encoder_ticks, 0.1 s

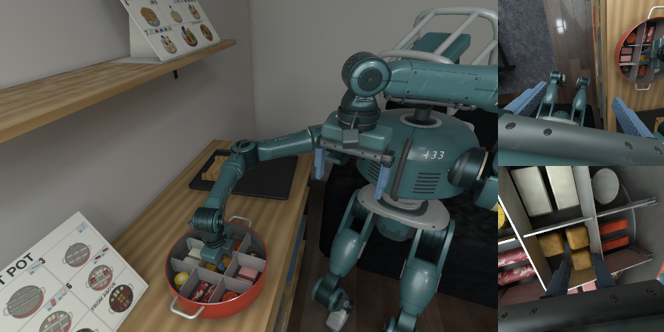R joints 81 47 -87 72 -92 98 99, 507 -351 52, -22 -6 -97, -94 -26 23, 36. L joints 143 -4 -114 60 -32 98 -123, 413 -52 403, 0 0 -100, 0 -100 0, 110. Torso joints 318. Base. Camera 878 92 725, -65 -56 -52, -62 78 -6
2975,2586,1060,2862,999,3166,3175,36,3675,2001,749,2735,1683,3160,644,110,318,0,0,2048

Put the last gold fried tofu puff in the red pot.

3005,2594,1071,2875,1009,3204,3180,36,3675,2001,749,2735,1683,3160,644,110,318,0,0,2048
